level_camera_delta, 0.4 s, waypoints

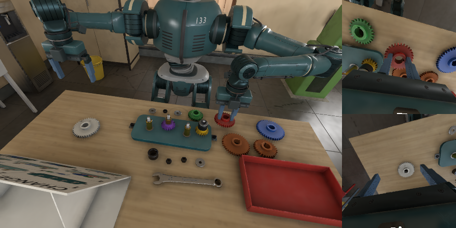R -325 320 514, 0 100 0, 99 0 -15, 110. L 225 447 456, 0 100 1, 99 0 -17, 35. Base. Camera 502, 2 69 72, 100 -3 0

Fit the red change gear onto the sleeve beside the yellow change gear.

R500500500 L492470497500481500490 B499500500
